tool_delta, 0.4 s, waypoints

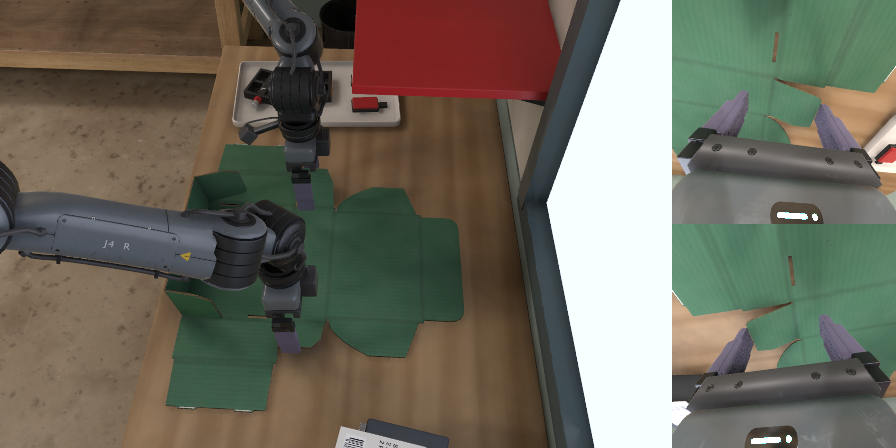R -65 888 549, 8 100 2, 5 -2 100, 94. L -49 890 829, 7 100 -2, 6 2 100, 94. Base. Camera 937, 0 77 64, 100 0 0

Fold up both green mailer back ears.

R501492499486500500500 L501507498514499500500 B500500500
